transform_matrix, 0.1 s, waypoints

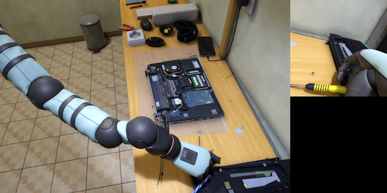R 643 -404 17, 26 14 -95, 84 -52 15, 13, tips 16 27 108, 23 66 110, 5 44 74, -11 40 66, -27 38 59. Base. Camera 495 -667 610, 2 69 -73, 99 -12 -8
matrix: 0.473 0.841 0.261 0.643 0.843 -0.518 0.141 -0.404 0.254 0.154 -0.955 0.017; gripper: 0.013; thumb: 0.016 0.027 0.108; index: 0.023 0.066 0.110; middle: 0.005 0.044 0.074; ring: -0.011 0.040 0.066; little: -0.027 0.038 0.059
base: 0.000 0.000 0.000

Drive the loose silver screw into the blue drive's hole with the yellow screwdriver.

matrix: 0.473 0.841 0.261 0.644 0.843 -0.518 0.141 -0.404 0.254 0.154 -0.955 0.018; ring: -0.012 0.040 0.065; little: -0.027 0.037 0.059
base: 0.000 0.001 0.000
